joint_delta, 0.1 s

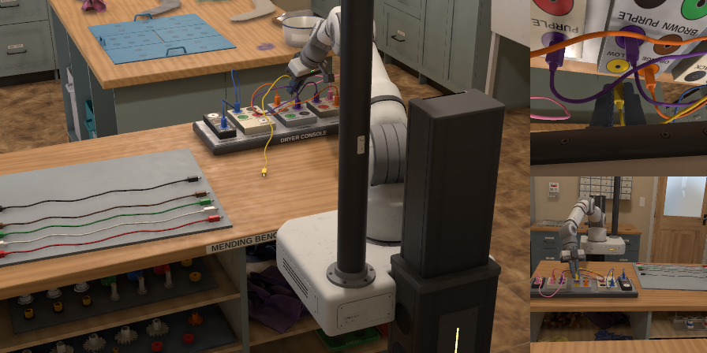R joints 14 66 47 30 42 -53, 893 -131 102, 53 21 -82, -36 93 0, 11. Torso joints 544. Base. Camera -1238 728 937, 85 -30 -44, -35 -94 -2

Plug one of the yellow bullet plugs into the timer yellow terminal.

R500507500503494496489
